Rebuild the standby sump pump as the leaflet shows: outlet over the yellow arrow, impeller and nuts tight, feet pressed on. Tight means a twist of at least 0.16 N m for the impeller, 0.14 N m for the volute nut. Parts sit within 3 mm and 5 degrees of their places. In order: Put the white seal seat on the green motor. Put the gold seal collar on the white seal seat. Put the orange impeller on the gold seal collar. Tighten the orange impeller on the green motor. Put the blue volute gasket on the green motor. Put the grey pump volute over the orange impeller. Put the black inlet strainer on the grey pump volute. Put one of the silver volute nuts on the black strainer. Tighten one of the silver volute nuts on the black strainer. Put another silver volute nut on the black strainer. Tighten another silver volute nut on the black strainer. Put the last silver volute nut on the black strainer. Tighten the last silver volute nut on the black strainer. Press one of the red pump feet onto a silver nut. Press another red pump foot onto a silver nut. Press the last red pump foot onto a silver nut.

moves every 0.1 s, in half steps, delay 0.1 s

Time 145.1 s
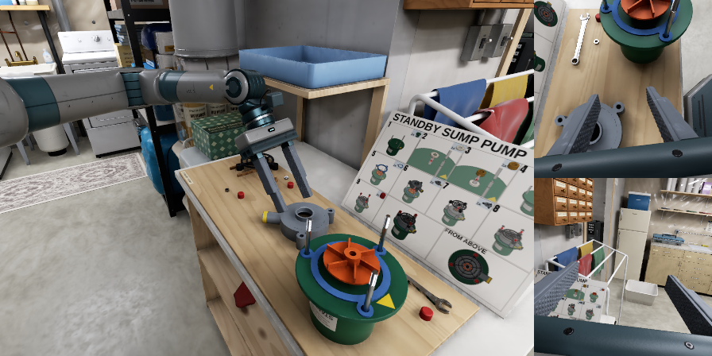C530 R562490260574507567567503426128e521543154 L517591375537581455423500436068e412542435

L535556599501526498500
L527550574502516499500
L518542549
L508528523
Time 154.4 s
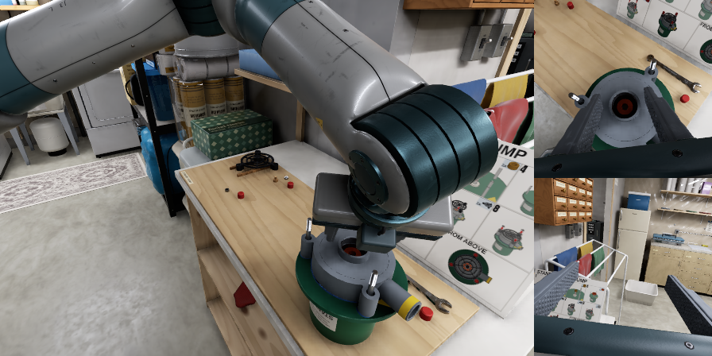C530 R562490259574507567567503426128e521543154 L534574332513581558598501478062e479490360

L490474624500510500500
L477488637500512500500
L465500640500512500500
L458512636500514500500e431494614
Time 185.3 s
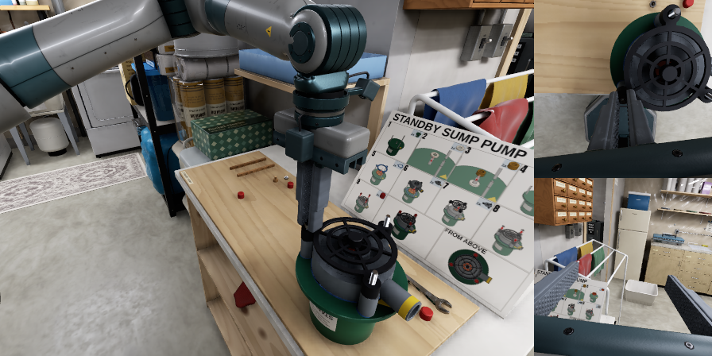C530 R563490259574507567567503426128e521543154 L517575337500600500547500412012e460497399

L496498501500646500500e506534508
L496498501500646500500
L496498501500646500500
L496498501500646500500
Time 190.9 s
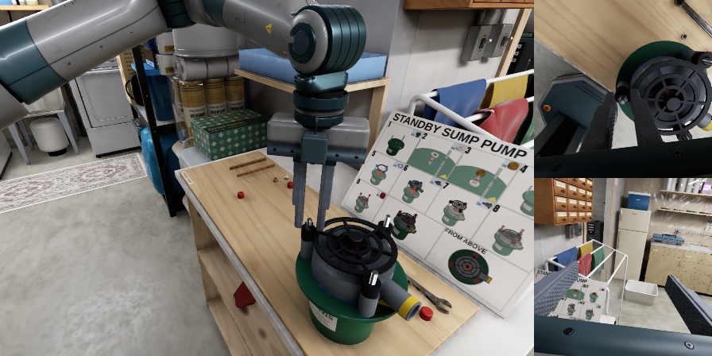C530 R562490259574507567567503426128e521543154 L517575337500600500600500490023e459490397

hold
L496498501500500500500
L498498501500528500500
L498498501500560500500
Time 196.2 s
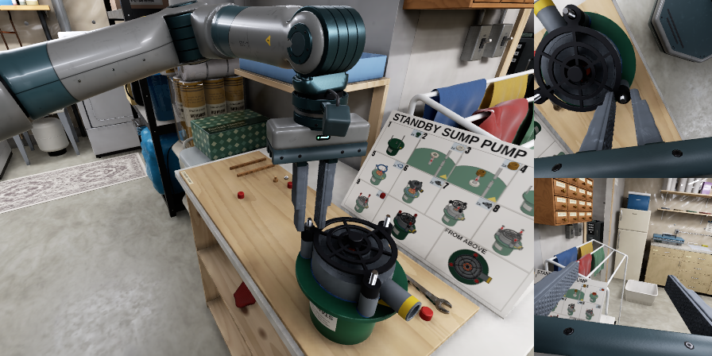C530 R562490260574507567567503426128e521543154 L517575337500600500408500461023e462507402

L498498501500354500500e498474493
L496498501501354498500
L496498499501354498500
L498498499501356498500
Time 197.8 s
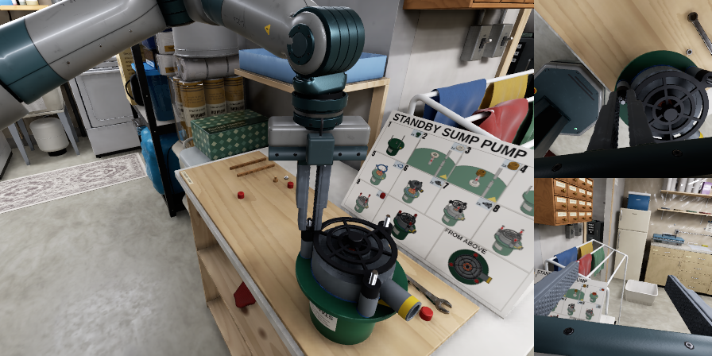C530 R562490259574507567567503426128e521543154 L517576337500600500600500498012e459490397

L498498501500560500500
L498498501500594500500e507522506
L498498501500620500500
L498498501500636500500
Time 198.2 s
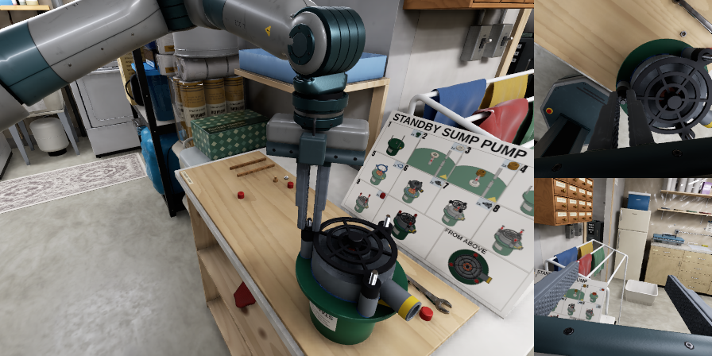C530 R562490259574507567567503426128e521543154 L517576337500600500590500456012e460493398

L496498501500644500500
L496498501500646500500
L496498501500646500500
L496498501500646500500e507532506
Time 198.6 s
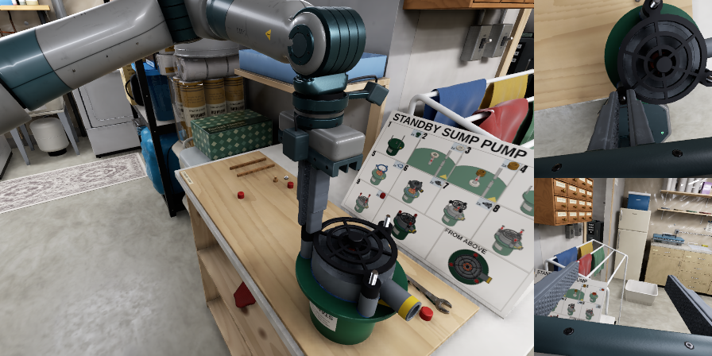C530 R563490259574507567567503426128e521543154 L517576337500600500528500404012e461499400

L496498501500640500500
L496498501500614500500
L496498501500584500500
L496498501500562500500
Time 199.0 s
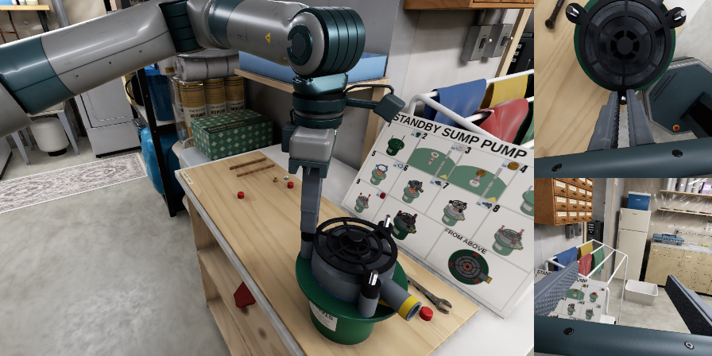C530 R562490259574507567567503426128e521543154 L517576337500600500460500408012e461503401

L496498501500552500500
L496498501500548500500
L496498501500552500500
L496498501500578500500
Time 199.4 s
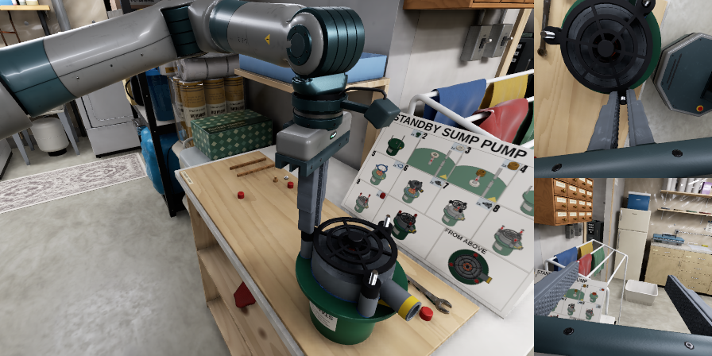C530 R562490259574507567567503426128e521543154 L517576337500600500435500424012e461505402

L496498501500608500500
L496498501500632500500e506520500
L496498501500642500500
L498498501500646500500
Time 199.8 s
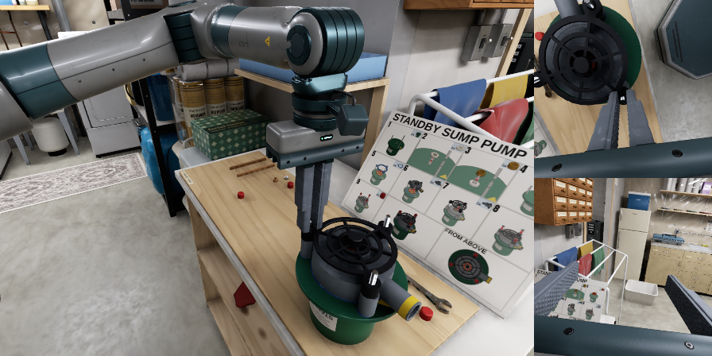C530 R562490259574507567567503426128e521543154 L517576337500600500402500480012e462508402

L498498501500646500500
L498498501500646500500
L498498501502646501500
L498498501502646501500e504516499
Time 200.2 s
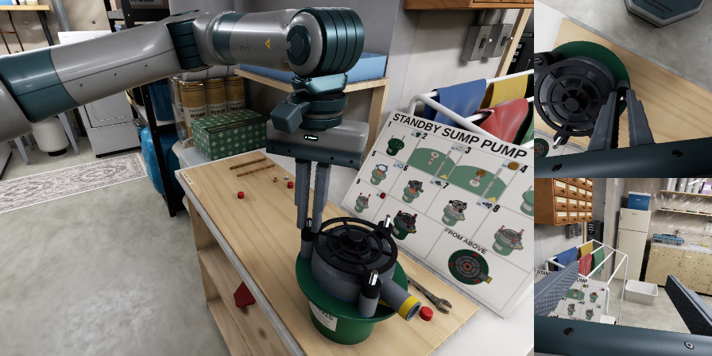C530 R562490259574507567567503426128e521543154 L517576337500600500419500559012e463513403

L498498501502646501500
L498500501500646500500
L498500501500646500500
L498498501500646500500
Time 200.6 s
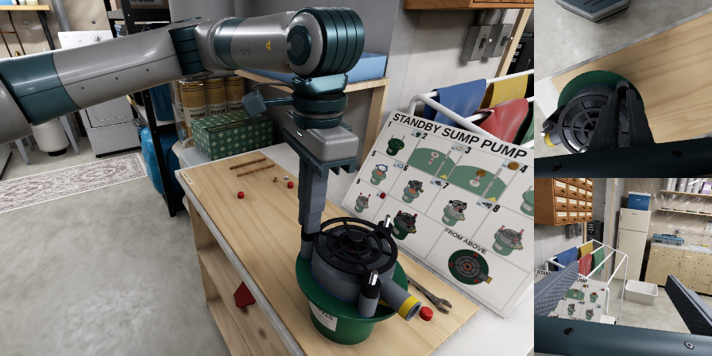C530 R562490259574507567567503426128e521543154 L517576337500600500490500599012e463515403

L498498501500638500500
L498498501500598500500
L498498501501554498500
hold
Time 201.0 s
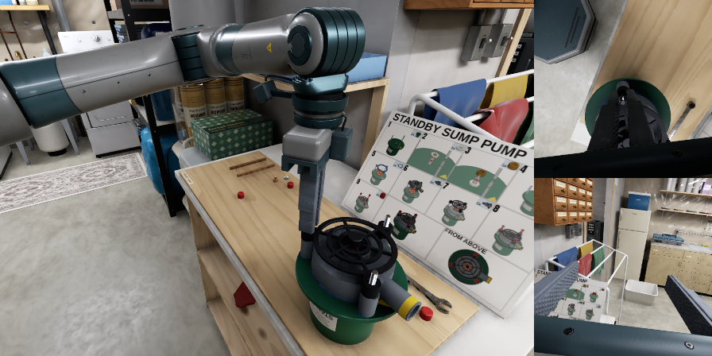C530 R562490259574507567567503426128e521543154 L517576337500600500550500587012e464518402

hold
hold
hold
L498498501500472500511e501490498
L498496501500442500500
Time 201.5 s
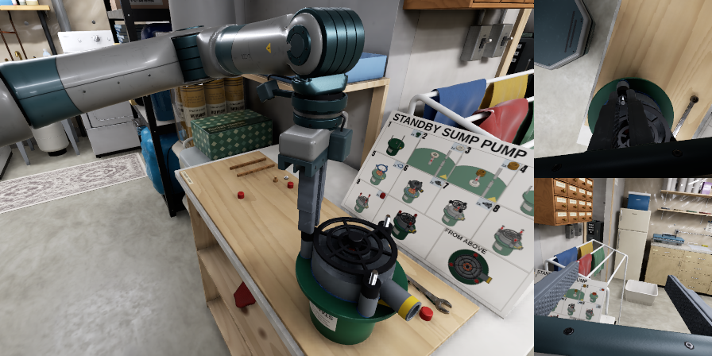C530 R562490259574507567567503426128e521543154 L517576337500600500551500586013e463518403

L498496501500402500500
L496498499500378500500
L496498499500362500500
L496498499500358500500
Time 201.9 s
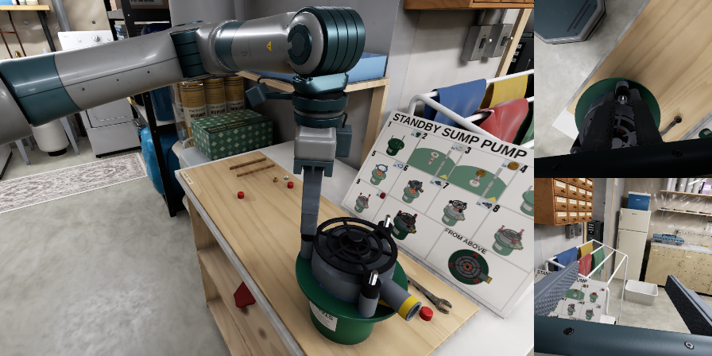C530 R562490259574507567567503426128e521543154 L517576337500600500500500600023e463515403

L498498501500356500500
L498498501500354500500e496478499
L498498501500354500500
L498498501501354498500
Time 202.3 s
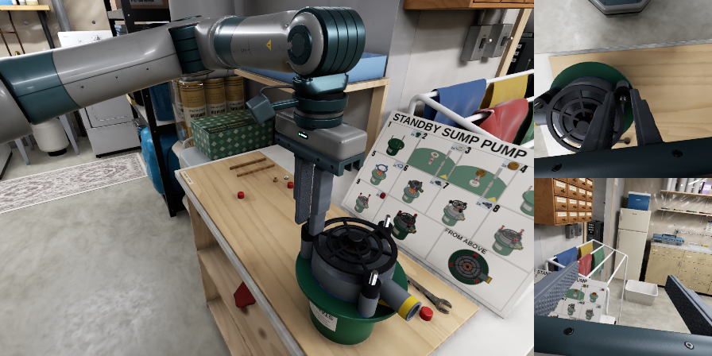C530 R562490260574507567567503426128e521543154 L517576337500600500427500568023e463512402

L496498499500354500500
L498498499500354500500
L498498499500354500500e497474495
L498498501500354500500
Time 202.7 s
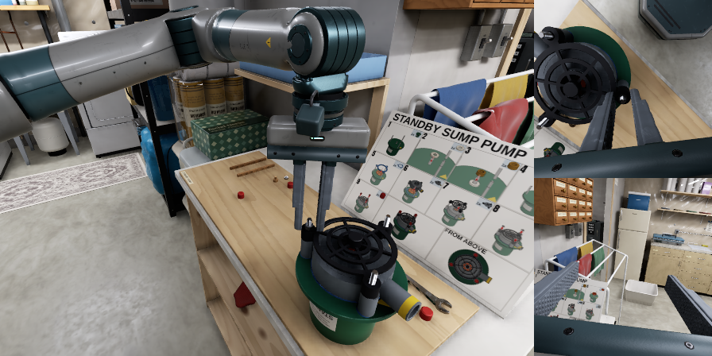C530 R562490259574507567567503426128e521543154 L517576337500600500400500491023e462509402

L496498501501354498500
L496496501501354498500
L496498501501356498500
L498498501500356500500
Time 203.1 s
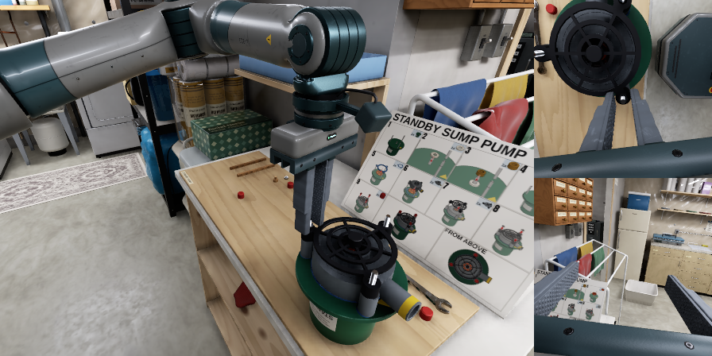C530 R562490259574507567567503426128e521543154 L517576337500600500439500421023e461504401

L498498501500354500500
L498498501500354500500e496470493
L498498499501354498500
L498498501501354498500
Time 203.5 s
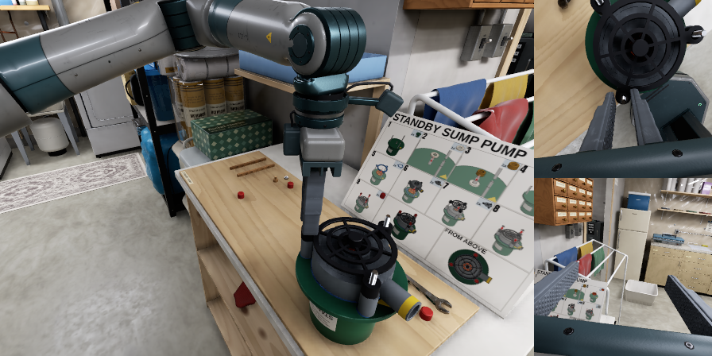C530 R562490260574507567567503426128e521543154 L517576337499600500518500402023e461499400

L498498499501354498500
L498498501500354500500
L496498501500354500500e496464484
L498500501500362500500
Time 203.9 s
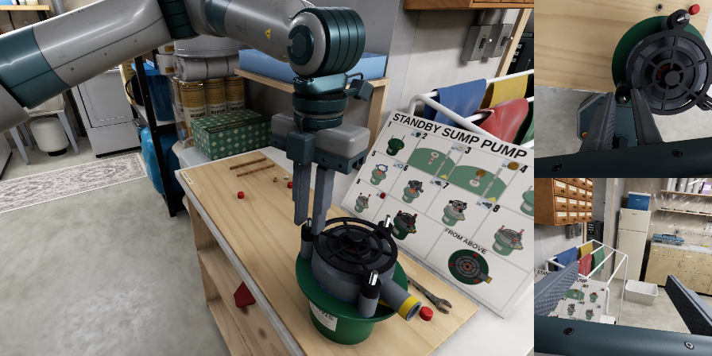C530 R562490259574507567567503426128e521543154 L517576337500600500585500447023e460494398

L496500501500400500500
L498498501501444498477
hold
L498498501500498500500
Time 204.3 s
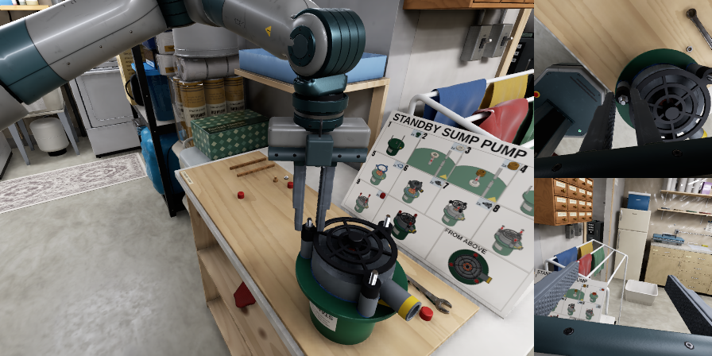C530 R562490259574507567567503426128e521543154 L517576337500600500600500498023e459490397

L496498501500512500500
L496498499500530500500
L496498499500566500500
L496498499500604500500
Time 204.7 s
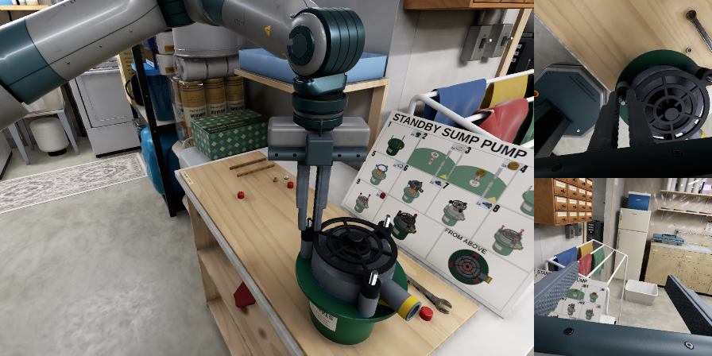C530 R562490260574507567567503426128e521543154 L517576337500600501599500490012e459491397

L496498499500630500500
L496498499500642500500
L496498499500646500500e507536510
L496498499499646502500
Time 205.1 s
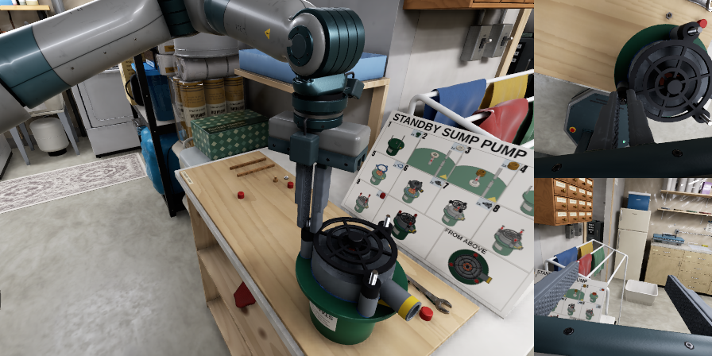C530 R563490260574507567567503426128e521543154 L517576337500600501569500427012e460497400

L496498501499648502500
L496500501499646502500
L496498501500648500500
L496498501500646500500e508528502
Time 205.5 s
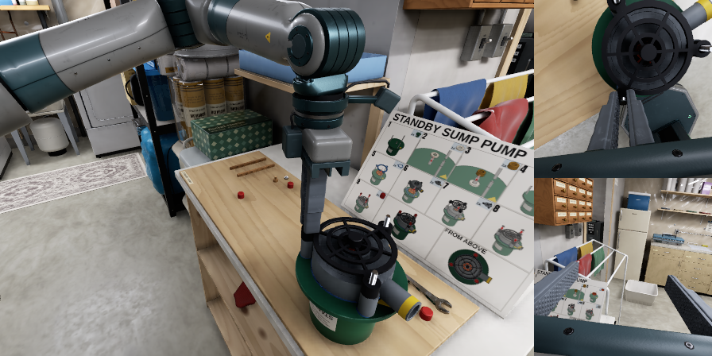C530 R562490259574507567567503426128e521543154 L517576337500600500492500400012e461503401

L496498501500646500500
L496498501500646500500
L495498503500646500500
L495498503500646500500
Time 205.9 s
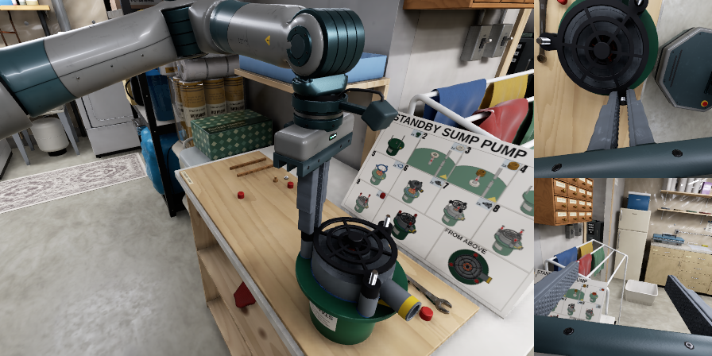C530 R562490259574507567567503426128e521543154 L517576337500600500421500439012e462507402

L495498503502644501500
L495498503502638501500e507520498
L497498503502598501500
L497498503502554501500
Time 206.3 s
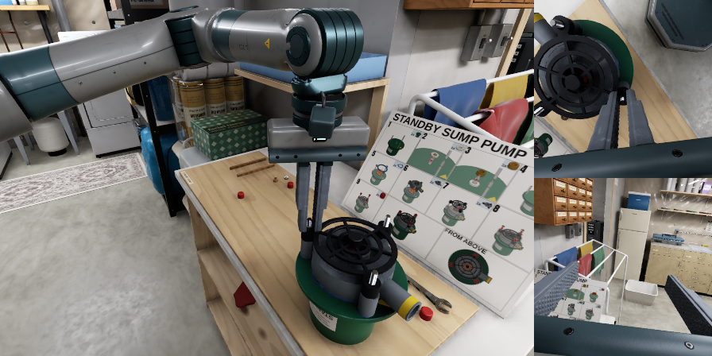C530 R562490259574507567567503426128e521543154 L517576337500600500401500515012e462511402

hold
hold
L497498503500500500500
hold
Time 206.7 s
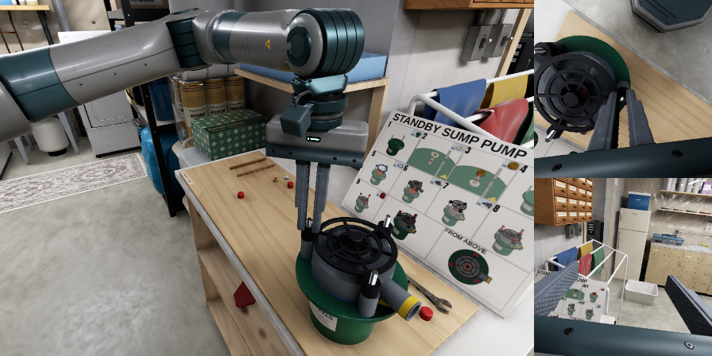C530 R562490259574507567567503426128e521543154 L517576337500600500405500530012e462511402

hold
L497498503500530500500
L497498503500564500500
L497498503500602500500
L497498503500620500500
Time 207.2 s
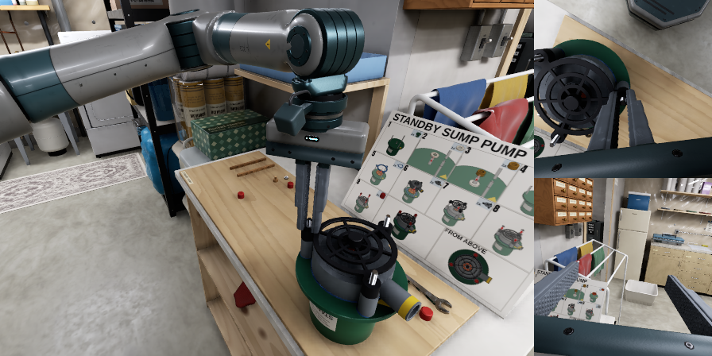C530 R562490259574507567567503426128e521543154 L517576337500600500413500549012e462512403

L497498503500614500500
L498498501500594500500e505510497
L499498502501570498500
L498498501501554498500
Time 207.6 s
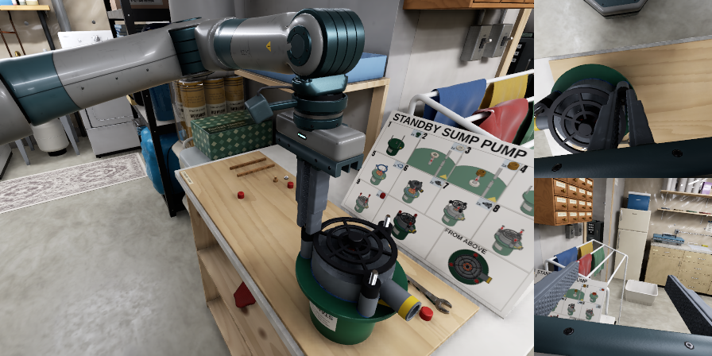C530 R562490259574507567567503426128e521543154 L517576337500600500456500590012e463515403

L498498501501542498500
L498498501501532498500
L498498501500520500500
L498498501500512500500
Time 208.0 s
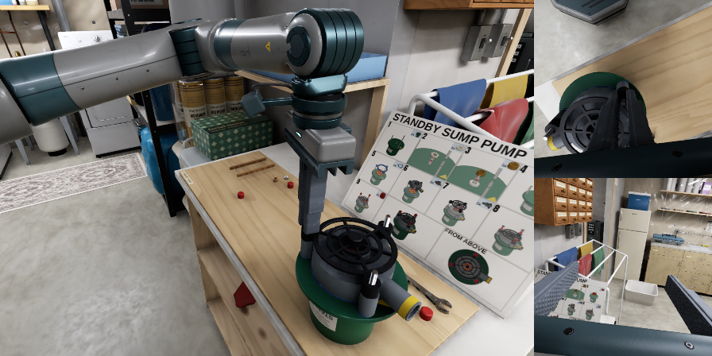C530 R562490260574507567567503426128e521543154 L517576337500600500478500597012e463515403

hold
hold
hold
L498498501500502500511
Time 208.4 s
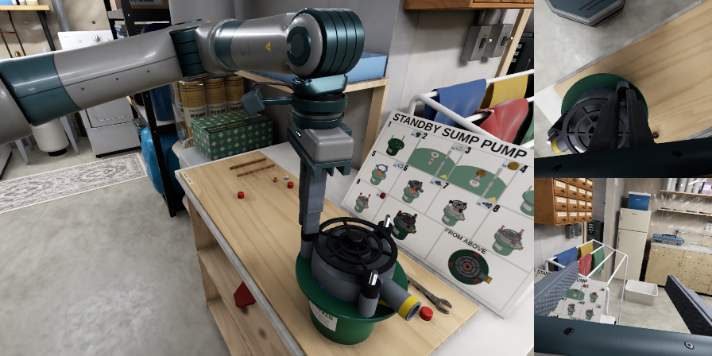C530 R562490259574507567567503426128e521543154 L517576337500600500481500598012e463515403

L498494501
L498476501500500500500
L498454499500496500500
L501434502499488502500
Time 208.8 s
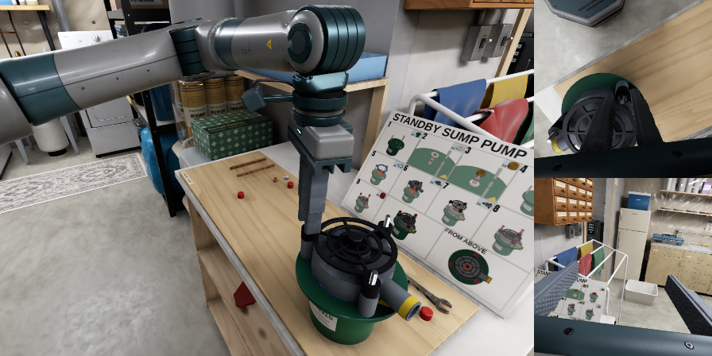C530 R562490260574507567567503426128e521543154 L517573337500600500480500598023e463514402

L504428507499478504500
L510444525498470506500
L511470543498466508507
L508506569495456509500
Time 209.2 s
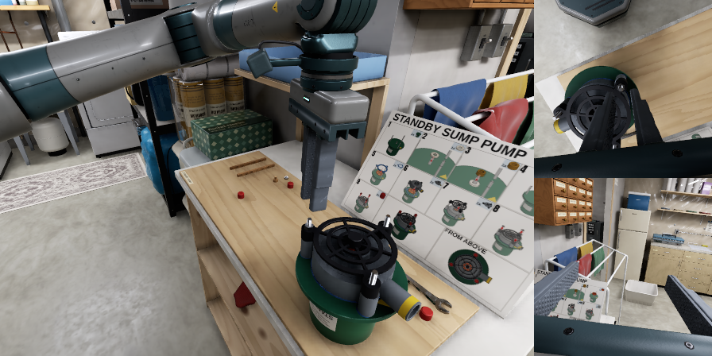C530 R562490259574507567567503426128e521543154 L519564340497600499467500594029e462509402

L502534590495442511500
L494554604492428512500e453538556
L488562611490418514500e446540560
L485564612486412513500
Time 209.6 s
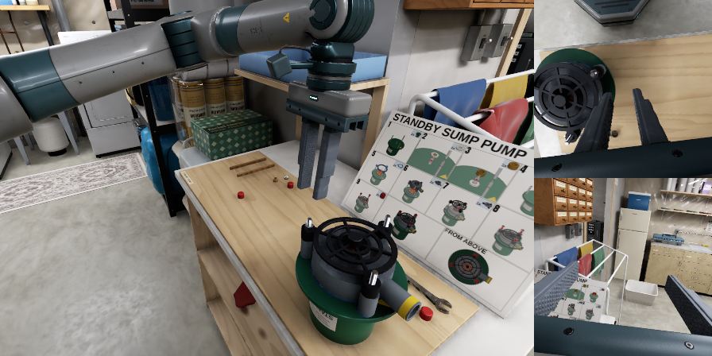C530 R562490260574507567567503426128e521543154 L519571355491599492435500576030e456514410

L483564614484408512500
L483562612483404510500
L482560611479402507500
L483558612478400504500
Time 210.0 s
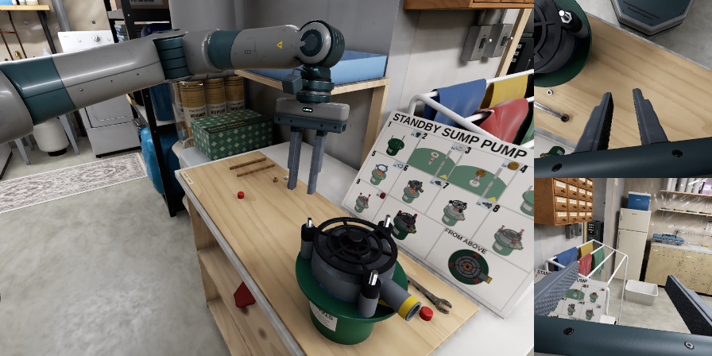C530 R562490260574507567567503426128e521543154 L517582374493597478405500531030e443522421

L485554612479400500500
L487552615478400498500
L489550615479400494500e384542551
L490548620479400492500e384536545
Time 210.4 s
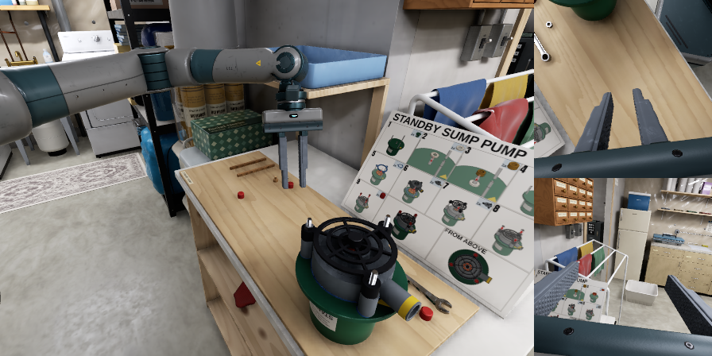C530 R562490260574507567567503426128e521543154 L515591392509594466403500474030e425530431

L490548624480400488500e384530538
L491546628483402487500e386534530
L494542633484404483500e392532524
L495540636488408482500
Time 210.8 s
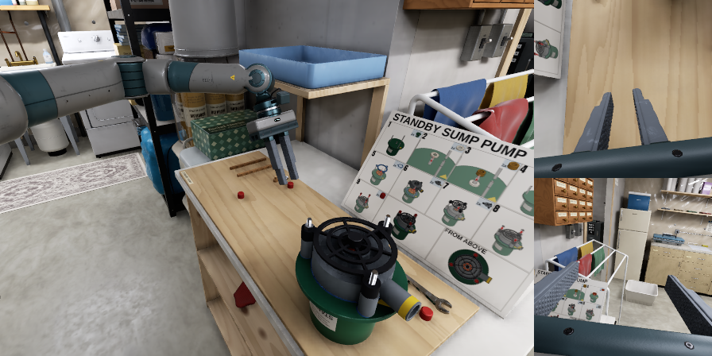C530 R562490260574507567567503426128e521543154 L514599413534589469432500426030e406536437

L497536638490412483500
L499534639492416483500
L501530639495424482500
L503528632498434485500
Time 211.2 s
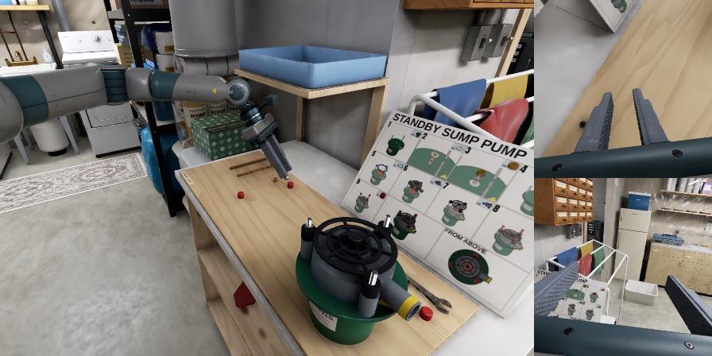C530 R562490260574507567567503426128e521543154 L514605436554583486475500403030e393539438

L505524616499446487500
L509524581500466492500
L507524550502482494500
L504518522
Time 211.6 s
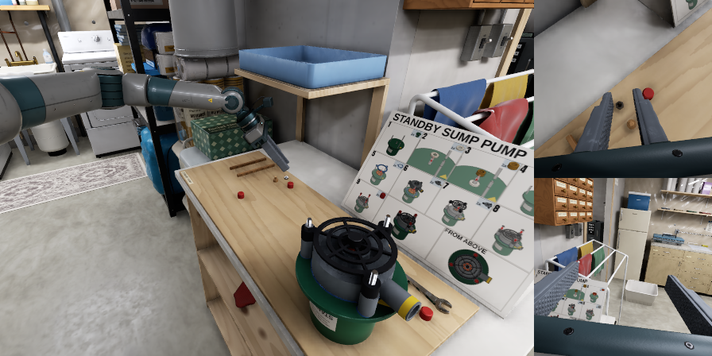C530 R562490260574507567567503426128e521543154 L516609452560580499499499400030e392542438

hold
hold
hold
hold
hold
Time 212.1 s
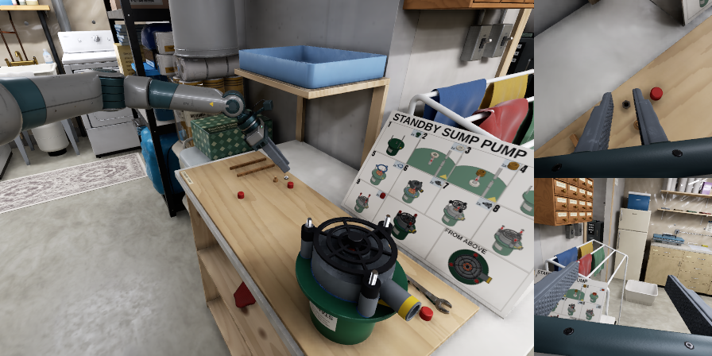C530 R562490260574507567567503426128e521543154 L516611453561579500499500400030e392543438

hold
L501498498
hold
hold
L499498498
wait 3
L501514498500498500500
L501532496499496502500
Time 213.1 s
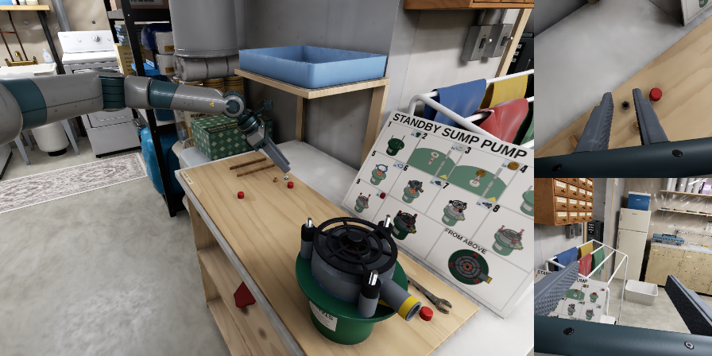C530 R562490260574507567567503426128e521543154 L516611453561579500499500400030e392543438

L505544497
L507542498e522512496
L504526499
hold
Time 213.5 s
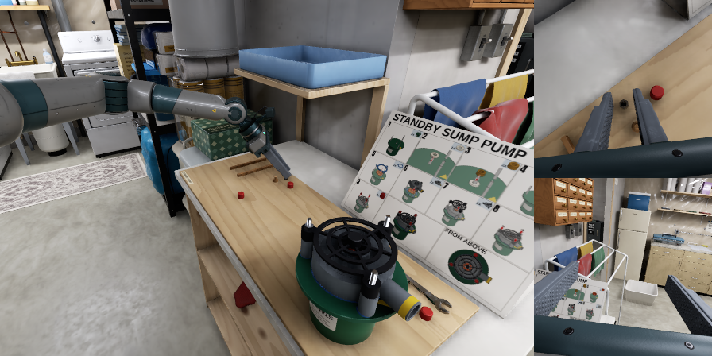C530 R562490260574507567567503426128e521543154 L517617453560580501501500400030e395545438

L498502499
L498498499501500498470
hold
L498498499500500500500
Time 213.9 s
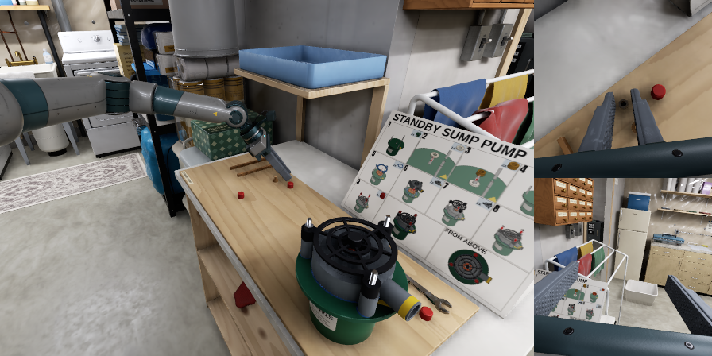C530 R562490260574507567567503426128e521543154 L517618452560580501501500400012e395545438

hold
hold
hold
L499478498
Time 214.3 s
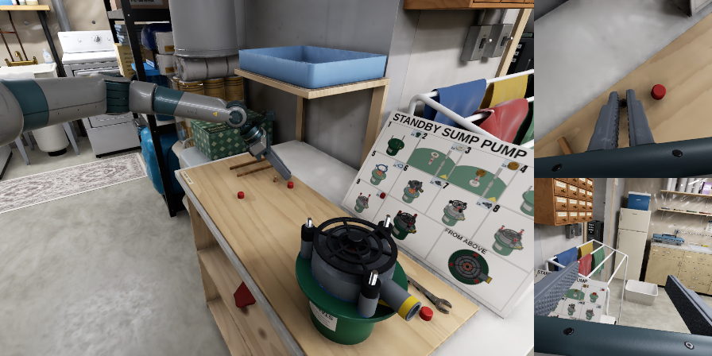C530 R562490260574507567567503426128e521543154 L517618453560580501501500400012e395545438

L498458491
L495438472
L494432446
L500436417
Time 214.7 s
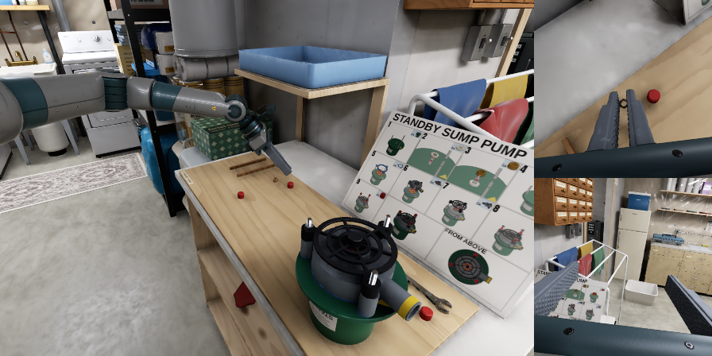C530 R562490260574507567567503426128e521543154 L517611449560580501501500400012e393541438

L511440395
L521446381
L528446375500500500500
L535448375e551482496
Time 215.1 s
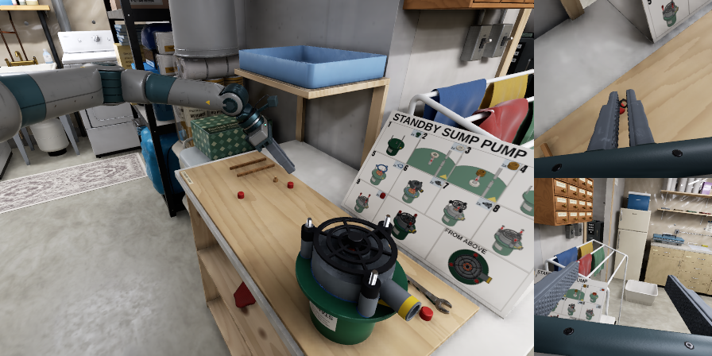C530 R562490260574507567567503426128e521543154 L520601431560580501501500400012e395538438

L538446378500498500500e560478494
L542448379e571474491
L544446379
L546446380
